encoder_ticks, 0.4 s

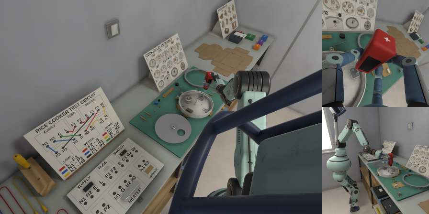R joints 60 44 98 -30 -39 115, 409 -618 198, 68 -63 -37, -69 -73 -2, 36, tips 0 -36 147, 14 17 143, -12 16 142. Torso joints 283. Base. Camera 106 337 967, 39 -54 -74, -79 -62 4
2732,2547,3162,1707,1607,3361,36,0,-36,147,14,17,143,-12,16,142,283,0,0,2048

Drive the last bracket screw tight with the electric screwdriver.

2730,2553,3160,1711,1610,3355,21,0,-21,143,11,10,141,-13,9,141,283,0,0,2048
